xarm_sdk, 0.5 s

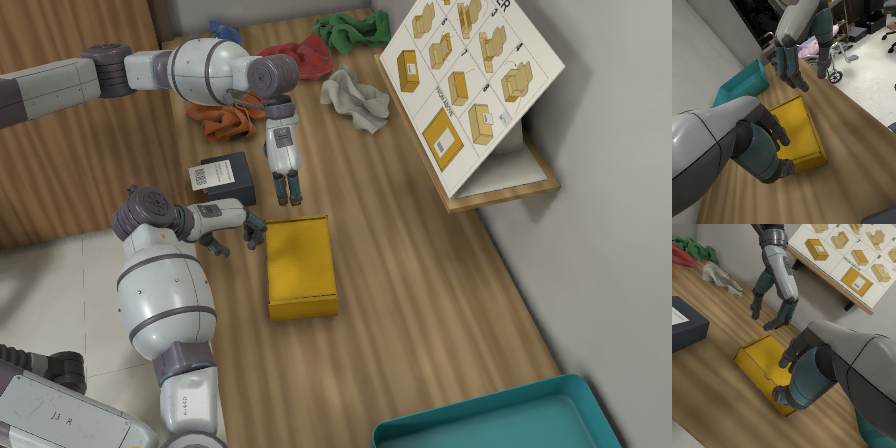R 584 24 169, 18 4 -98, 96 21 18, 34, tips 22 31 153, 30 86 155, 6 85 154. L 711 152 157, 0 0 -100, -2 100 0, 25, tips 21 -35 153, 30 -82 155, 6 -81 154. Base. Camera 571 -813 1239, 16 61 -78, 97 -26 0
right.set_servo_cartesian([584.4, 24.4, 169.5, 169.5, 0.0, 102.3])
right.set_gripper_position(244)
right.move_thumb(21.5, 30.8, 153.3)
right.move_index(29.8, 85.7, 155.1)
right.move_middle(5.6, 85.0, 154.1)
left.set_servo_cartesian([711.1, 152.2, 156.9, -179.8, 0.2, -178.8])
left.set_gripper_position(182)
left.move_thumb(21.1, -35.3, 153.3)
left.move_index(29.8, -81.6, 154.8)
left.move_middle(5.8, -80.7, 154.2)
base.move(0.0, 0.0, 0.0)

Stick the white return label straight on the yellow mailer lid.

right.set_servo_cartesian([541.9, 140.1, 139.2, 152.6, 0.9, 98.1])
right.set_gripper_position(243)
right.move_thumb(21.8, 30.9, 153.5)
left.set_servo_cartesian([743.3, 150.3, 153.3, -179.9, 0.1, -180.6])
left.move_thumb(21.1, -35.0, 153.3)
left.move_index(29.8, -81.3, 154.1)
left.move_middle(5.8, -80.9, 154.3)
base.move(-0.2, 0.0, 0.0)
